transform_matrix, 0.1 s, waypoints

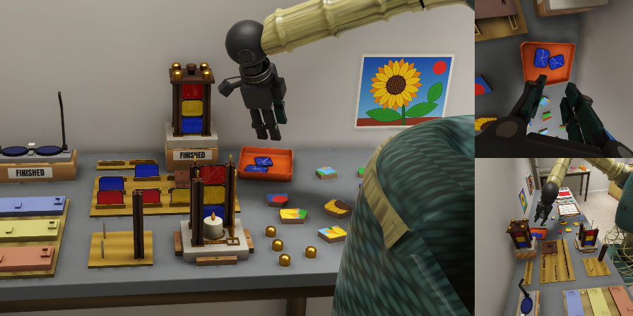R 832 63 924, 37 -33 -87, 77 -42 49, 37. Base. Camera -481 383 1426, 90 -17 -40, -17 -98 3
matrix: 0.524 0.766 0.372 0.832 0.846 -0.420 -0.328 0.063 -0.096 0.487 -0.868 0.924; gripper: 0.037
base: 0.000 0.000 0.000

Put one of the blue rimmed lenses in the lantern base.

matrix: 0.416 0.859 0.298 0.832 0.904 -0.355 -0.237 0.086 -0.098 0.368 -0.925 1.016; gripper: 0.017
base: 0.001 0.000 0.000
